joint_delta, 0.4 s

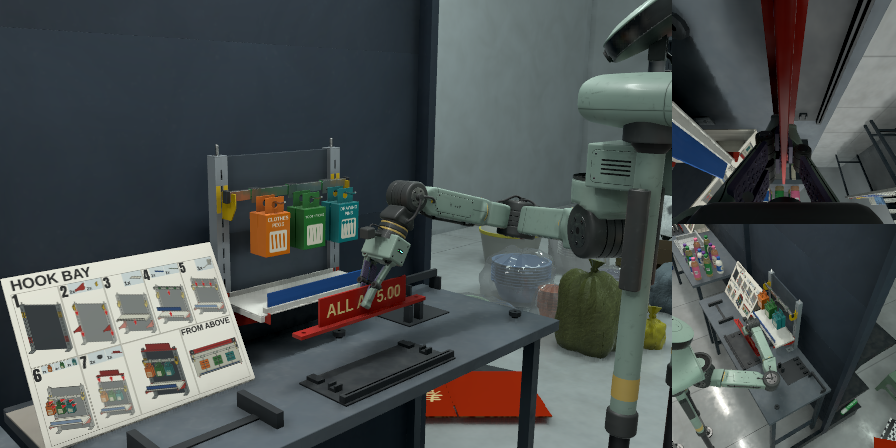R joints 38 82 -79 122 -88 73 -6, 605 280 143, 0 52 -85, -100 1 0, 5. Torso joints 618. Base. Camera -335 1268 575, 71 -68 -19, -69 -72 0

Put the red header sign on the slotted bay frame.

R464572608462599557525496 T503
